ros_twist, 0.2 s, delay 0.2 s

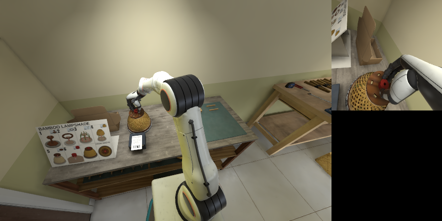R 690 254 196, -1 0 -100, 71 71 -1, 29, tips 21 38 176, 34 88 178, 9 88 178, -14 58 90, -30 56 81. Base. Camera 22 142 822, 69 -14 -71, -19 -98 0

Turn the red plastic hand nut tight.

twist: {linear: {x: -0.002, y: -0.001, z: -0.002}, angular: {x: -0.02, y: -0.03, z: -0.68}}
gripper: {position: 0.013}
thumb: {thumb_x: 0.004, thumb_y: 0.017, thumb_z: -0.008}
index: {index_x: -0.001, index_y: -0.008, index_z: -0.002}
middle: {middle_x: 0.002, middle_y: -0.012, middle_z: -0.008}
ring: {ring_x: 0.000, ring_y: 0.005, ring_z: -0.012}
little: {little_x: -0.001, little_y: 0.003, little_z: -0.008}
cmd_vel: {linear: {x: 0.000, y: 0.000}, angular: {z: 0.00}}
